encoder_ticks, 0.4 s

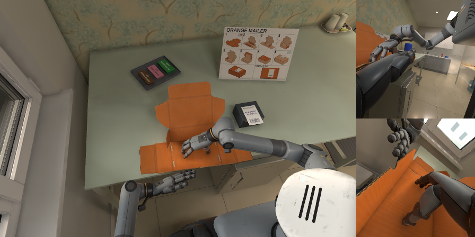R joints 38 37 -55 115 63 -62 -14, 448 50 1017, -2 3 -100, 11 99 3, 96, tips 18 -9 122, 29 107 123, 6 107 125, -18 107 121. L joints -25 44 1 121 122 -80 -40, 269 159 1029, -50 -69 -52, -56 72 -42, 28, tips 58 -103 74, 33 -143 97, 6 -153 101, -22 -144 98. Torso joints 809. Base. Camera 78 243 1938, 53 -14 -84, -23 -97 2
2479,2471,1424,3359,2769,1341,1892,96,18,-9,122,29,107,123,6,107,125,-18,107,121,1767,2553,2054,3427,3438,1139,1594,28,58,-103,74,33,-143,97,6,-153,101,-22,-144,98,809,0,0,2048

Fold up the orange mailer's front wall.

2482,2466,1416,3347,2774,1332,1889,95,17,-8,122,29,107,123,6,104,126,-18,107,121,1769,2559,2058,3420,3447,1134,1610,28,58,-103,74,33,-142,97,6,-153,101,-22,-144,97,809,0,0,2048
